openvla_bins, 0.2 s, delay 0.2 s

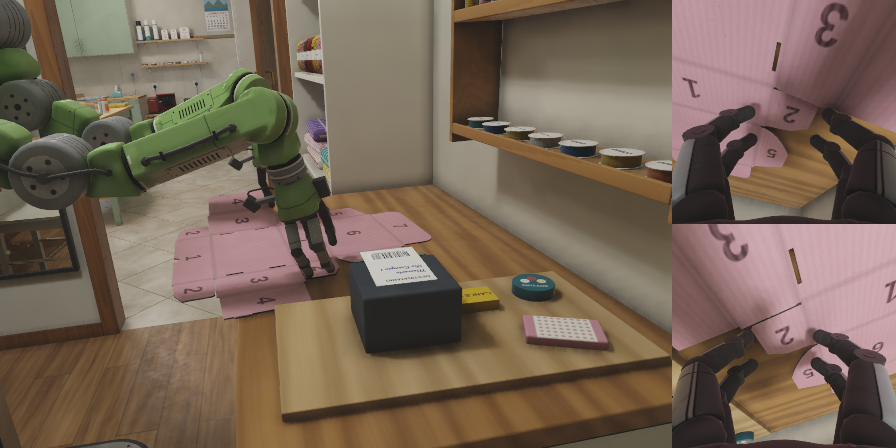R -27 51 849, 30 84 46, 5 -49 87, 66, tips 19 -41 147, 18 41 147, -18 41 147, -18 -41 147. L -111 -48 1105, 28 90 34, -47 -18 87, 74, tips 18 50 146, 18 -40 147, -18 -40 147, -18 40 147. Base. Camera 1193, -6 -94 -32

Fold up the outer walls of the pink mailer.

130 125 128 134 109 124 132 128 127 128 128 128 128 128 128 128 128 128 128 105 140 104 130 145 150 117 128 123 128 128 128 128 128 128 128 128 128 128 128 128 128
